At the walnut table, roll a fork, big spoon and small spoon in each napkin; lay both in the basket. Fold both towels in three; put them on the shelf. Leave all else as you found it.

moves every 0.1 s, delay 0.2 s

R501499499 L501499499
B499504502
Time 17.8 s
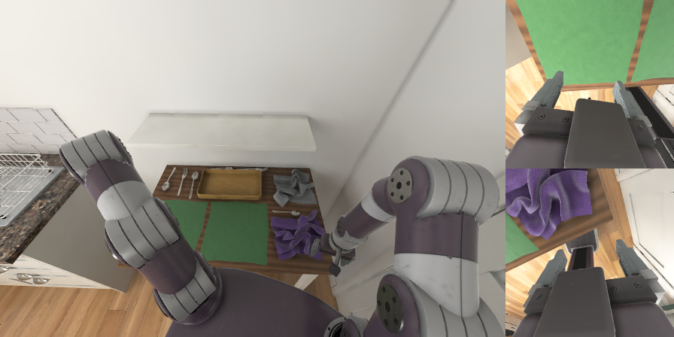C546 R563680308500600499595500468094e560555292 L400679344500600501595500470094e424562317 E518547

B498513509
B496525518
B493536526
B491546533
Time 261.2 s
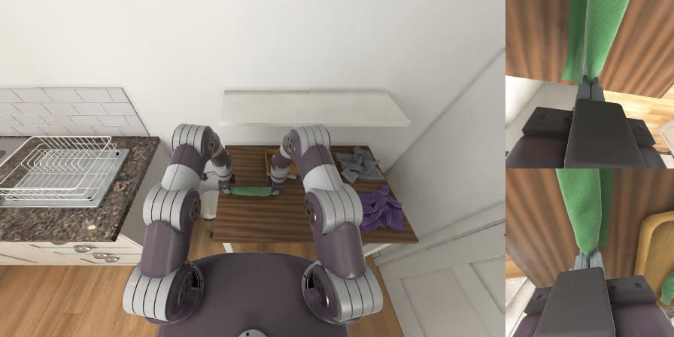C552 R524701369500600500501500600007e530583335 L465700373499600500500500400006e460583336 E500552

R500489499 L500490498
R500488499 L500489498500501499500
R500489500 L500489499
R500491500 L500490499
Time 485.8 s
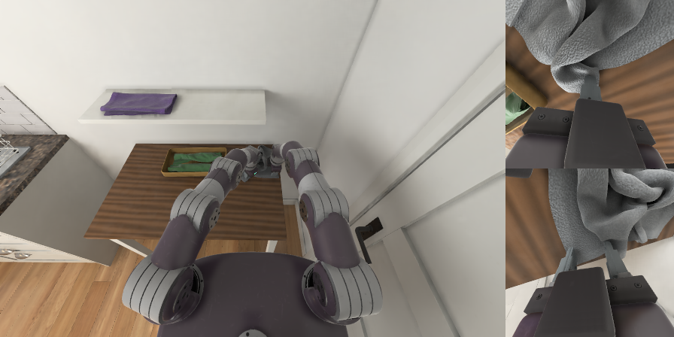C552 R525711410497597525501475597053e533611342 L489711403489598519565521427000e475617338 E500552

hold
R499500497500500500500 L498500497500501501500
R499501495 L497500495500503501500
R499501493 L495501493499505500500
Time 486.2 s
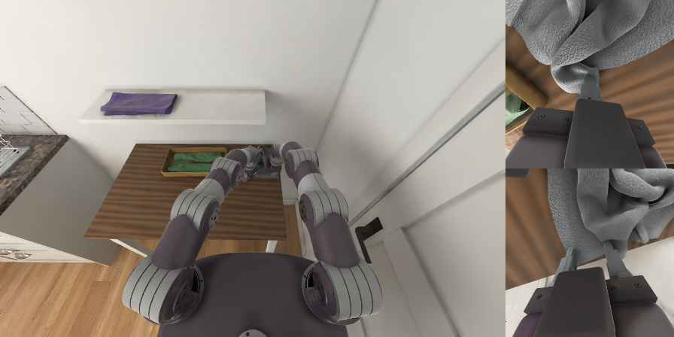C552 R525711410498597525501475597053e533612342 L489712403489598519565521427000e475618338 E500552

R499501490 L493500491499506500500
R499501488 L491500490500507501500
R499501487499500500500 L490501489500508501500
R498501486 L490501488499509500500
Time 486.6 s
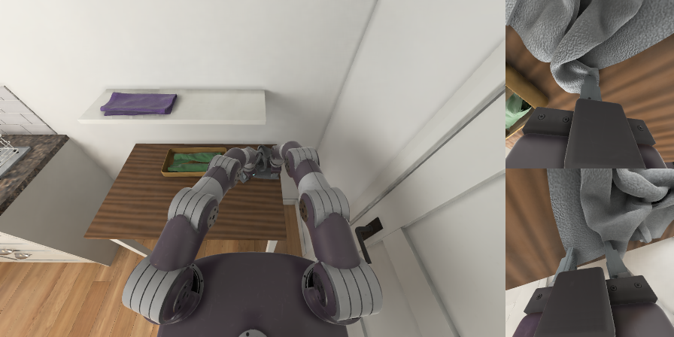C552 R525712408498597525501475597053e533609342 L487712401490598519560521423000e474614337 E500552

R498501486499500499500 L489500486499510500500
R499501485 L488501485499510501500
R498501483499500500500 L488500486499511501500
R498501483499500500500 L488500486499511501500
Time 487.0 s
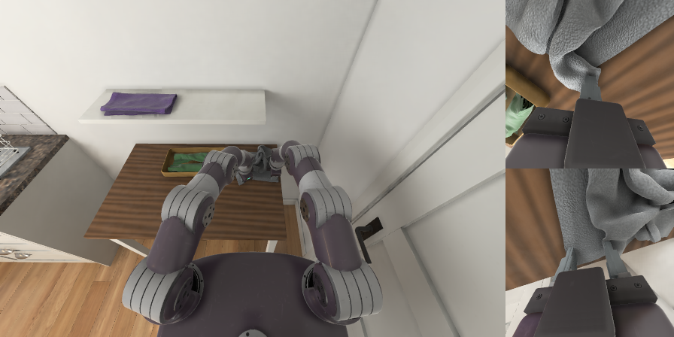C552 R524712403498597525501475597053e532605341 L483712397492598520549521415000e472608337 E500552

R498501483 L488500485500511501500
R498501483498500500500 L488500485500512500500
R498501483 L488500485499512500500
R498501484 L488500486499511501500
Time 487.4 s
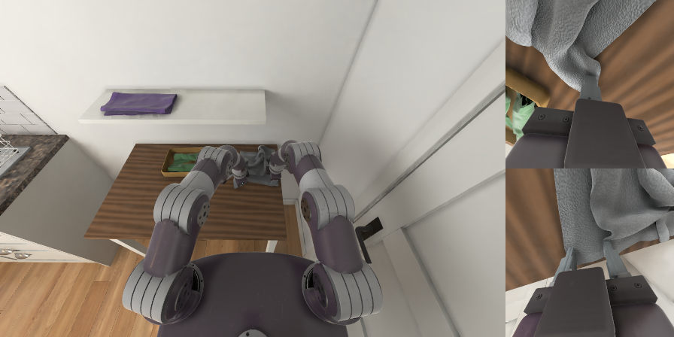C552 R524712397499597524501476597053e531601339 L478712391494598521534522408000e469603336 E500552

R499501484499500499500 L489501486500510501500
R499501485 L490501487500510500500
R499501485 L490501487499509500500
R498501487499500500500 L491501488499508501500
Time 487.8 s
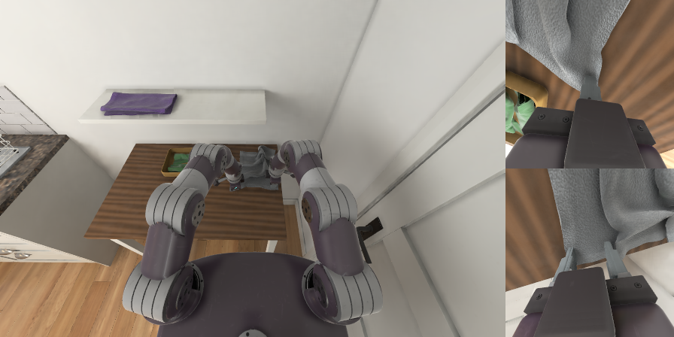C552 R523712391499598522501478598053e530598338 L473712385497598521517522404000e466598335 E500552

R499501488 L492500490500507501500
R499501490 L493500491500506500500
R499501491 L494501492500505500500
R499501493499501500500 L496501494500504501500
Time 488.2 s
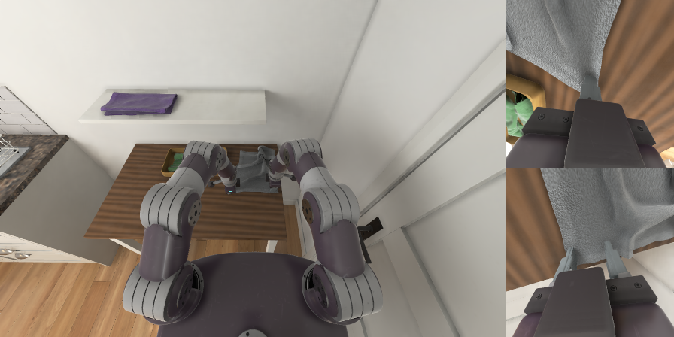C552 R523712386499598521501479598053e530596337 L469712381500598521505521402000e463596334 E500552

hold
hold
hold
L500501499499500500511
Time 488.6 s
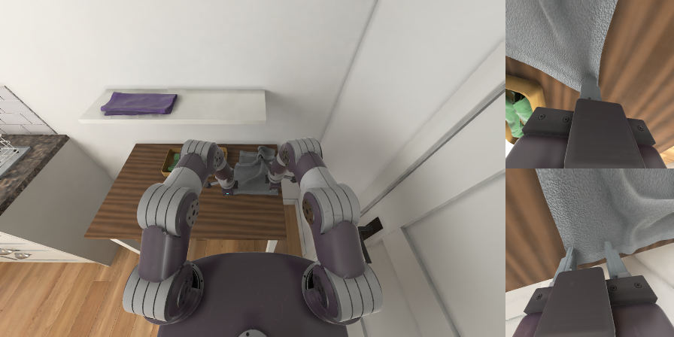C552 R522712384500598520501480598053e529595337 L468712379500598522499522402000e462595334 E500552

L500500501
L499501502499502500511
L500500505500503500500
R500502498499500500500 L500501505500503500511
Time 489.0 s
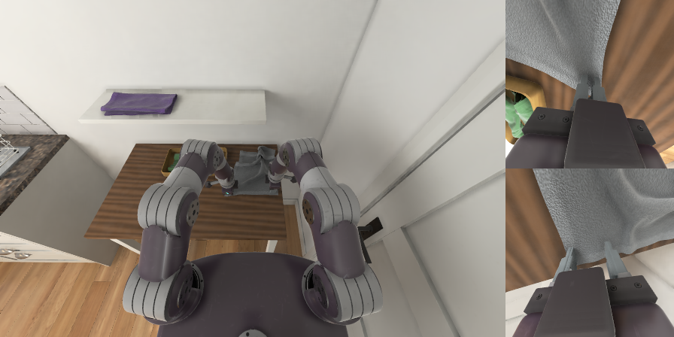C552 R522712384500598520501480598053e529596337 L468712379501598521499521402011e461594335 E500552

R500502498498500500500 L501500507500504500500
R501501499497500499500 L501501506499504500512
R501502499497500499500 L501501507499504500500
R500502499496500500500 L501501506498505500510
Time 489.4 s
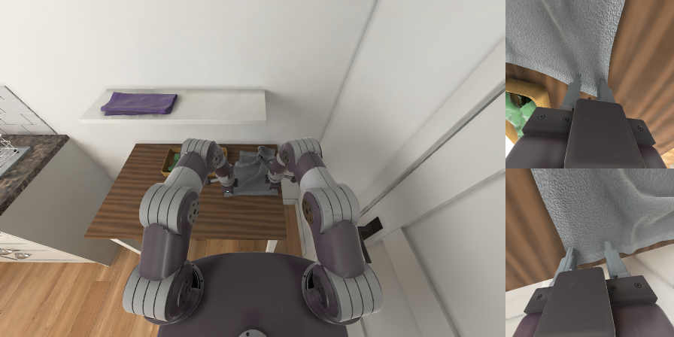C552 R522712384499598519502481598053e529596337 L468711382502598520493520402033e461595336 E500552

R501502499495500500500 L501501507498504501500
R501502499496500500500 L501501506497503501500
R500501499496499500500 L501501505496502501500
R500502499495499500500 L500501503495501501500
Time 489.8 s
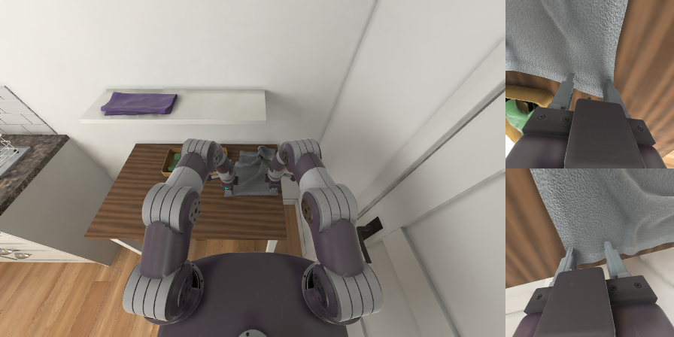C552 R522712384500599513502487599053e530597338 L469711384503599516487517402054e461596337 E500552

R501502499495500500500 L500501502494500501500
R501501499496500500500 L500501501494500501500
R501501499496500500500 L500501500494500501500
R501501499496500500500 L500501500495500501500
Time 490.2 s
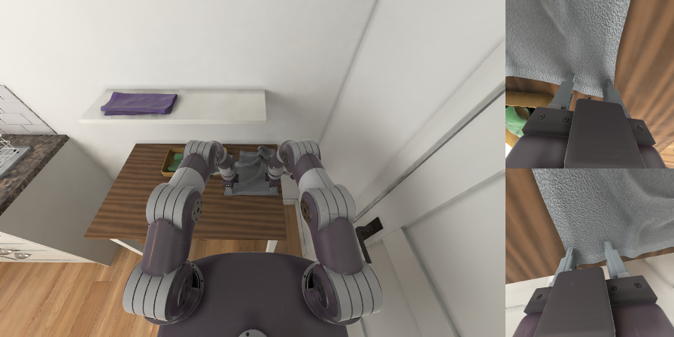C552 R522713384499600506501494600053e530600339 L469712385502600508485508401054e461600339 E500552

R501502499497500500500
L500500499499500500500
hold
hold
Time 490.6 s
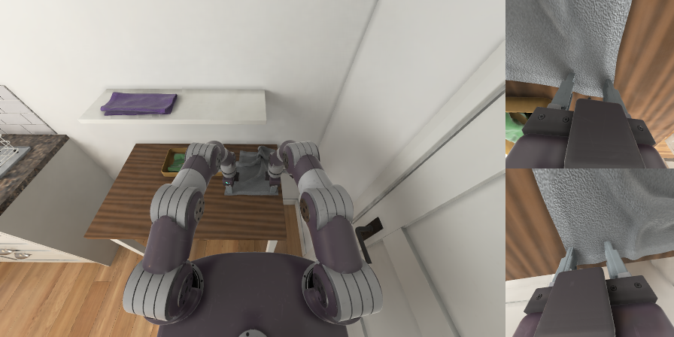C552 R522713384499600500501500600053e530602340 L469712386500600501485501401054e461603340 E500552

hold
L501501499
R500502499
L500501499
L500502499
hold
R501502498500500500497 L500502499500500500495
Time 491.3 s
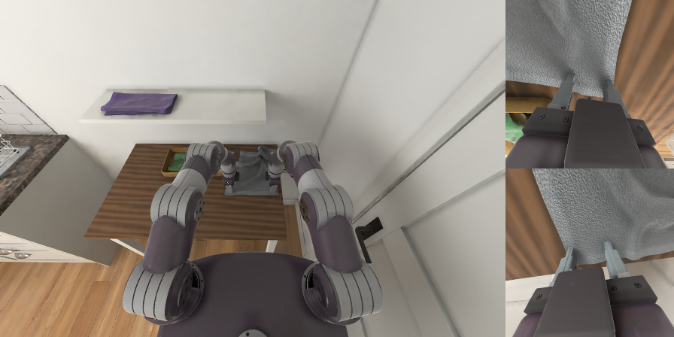C552 R522714384499600500501500600053e530602340 L469712386501600500485500401054e461603340 E500552

R501502498500500500497
R500502499500500499497
hold
R500503499500500500497 L500502499500500500496
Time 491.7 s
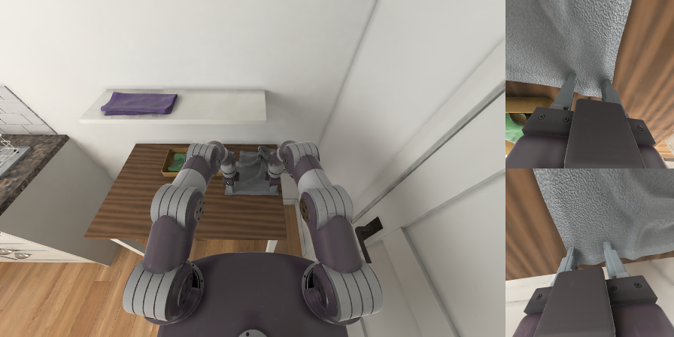C552 R522714384499600500501500600048e530602340 L469712386501600501485501401050e461603340 E500552

hold
R501502499500500500497 L500502499500500500496
hold
R500502499500500500497
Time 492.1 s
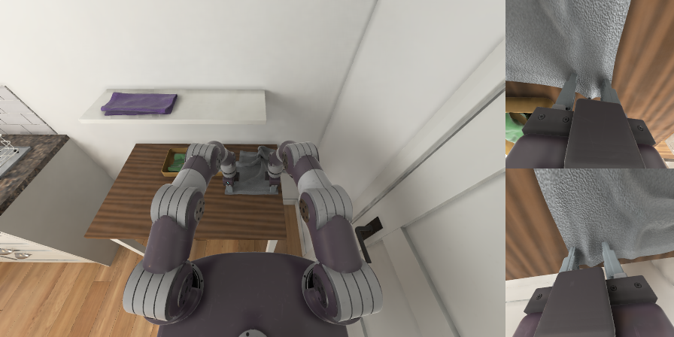C552 R522714384500600500501500600042e530603340 L469712386501600501485501401042e461603340 E500552

hold
hold
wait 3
R500503498500500500503
hold
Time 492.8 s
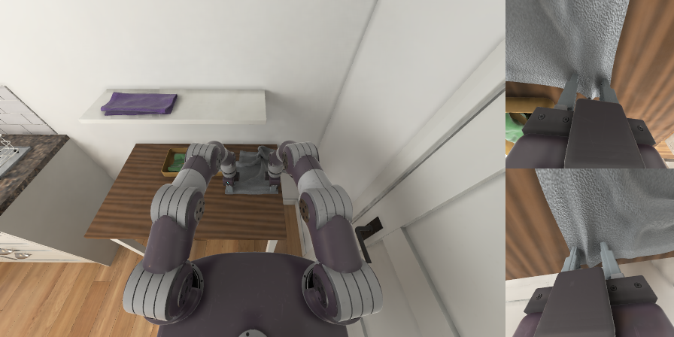C552 R522714384500600500501500600039e530603340 L469712386501600501485501401042e461603340 E500552

R500502498
R500502498500500500497
hold
hold
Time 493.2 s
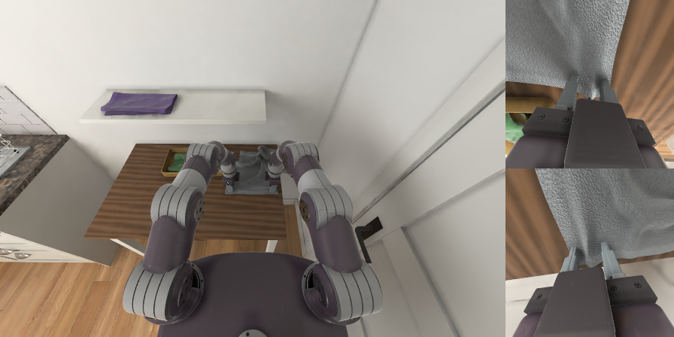C552 R522714384500600500501500600042e530603340 L469712386501600501485501401042e461603340 E500552

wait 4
R500503499500500500503
hold
R500502498
R500502498500500500497
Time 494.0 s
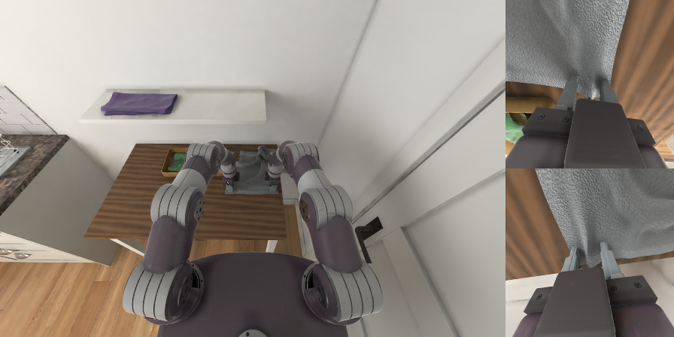C552 R522714384500600500501500600042e530603340 L469712386501600501485501401042e461603340 E500552

hold
hold
hold
hold
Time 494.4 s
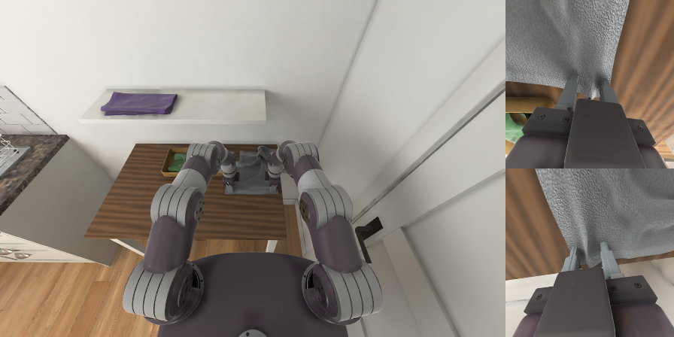C552 R522714384500600500501500600039e530602340 L469712386501600501485501401042e461603340 E500552

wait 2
R500503499500500500503
hold
R501502498
R501502498500500500497
hold
